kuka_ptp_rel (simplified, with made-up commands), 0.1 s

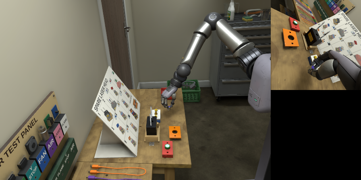R joints 149 48 5 126 -124 -16 66, 450 -190 73, 0 0 -100, 92 40 0, 9, tips 13 26 104, 18 49 105, 3 47 106, -11 42 102. Torso joints 749. Base. Camera 586 770 734, 3 -87 -49, -100 2 -10

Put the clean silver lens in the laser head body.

PTP_REL {A1 1.48, A2 -7.18, A3 -1.31, A4 -1.04, A5 6.30, A6 4.86, A7 -0.62}
GRIP(0.0)
